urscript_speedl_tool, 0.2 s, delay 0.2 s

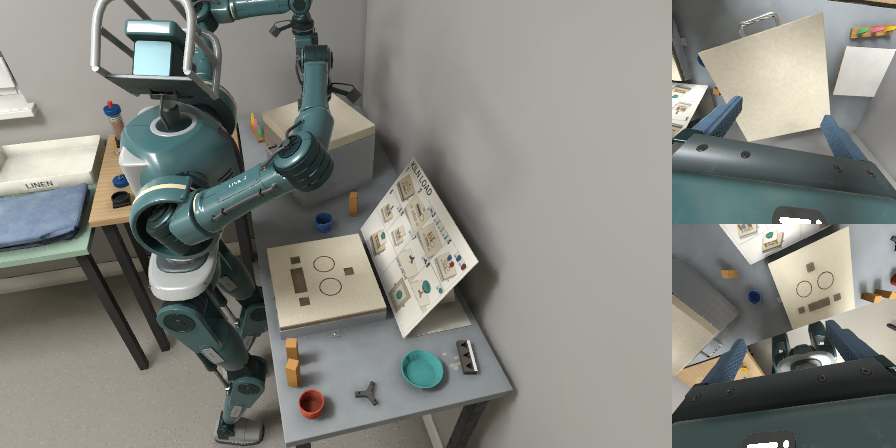R -42 627 953, 0 100 0, 9 0 -100, 110. L -98 641 1380, 0 100 0, -9 0 100, 110. Base. Camera 1038, 0 69 73, 100 0 0

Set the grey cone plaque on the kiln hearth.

speedl(in_tool([0.000, 0.000, 0.000, 0.00, 0.00, 0.00]), a=5) # right
rq_move(0) # right
speedl(in_tool([0.000, 0.000, 0.000, 0.00, 0.00, 0.00]), a=5) # left
rq_move(0) # left
set_base([0.024, 0.007, 0.20])
